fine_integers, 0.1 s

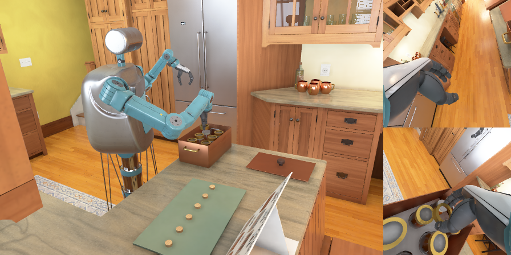R 437 47 164, -1 0 -100, 6 100 0, 48, tips 16 14 124, 24 77 125, 7 78 125. L 326 474 322, 0 0 -100, -99 -15 0, 44, tips 15 -18 124, 24 -76 125, 6 -76 126. Base. Camera 408 -1462 735, -3 93 -36, 100 1 -5
43696,4748,16422,-898,-31353,55,4816,1590,1442,12430,2386,7749,12521,668,7768,12483,32612,47405,32250,-23792,20508,30,4364,1515,-1756,12418,2425,-7630,12546,595,-7609,12553,0,0,0

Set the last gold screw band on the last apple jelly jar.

44224,9380,15715,933,-31344,-95,3351,1695,2840,12229,2298,7019,12427,665,7043,12318,32599,47398,32251,-23766,20547,9,4378,1526,-1734,12419,2423,-7636,12544,593,-7613,12550,-12,10,1
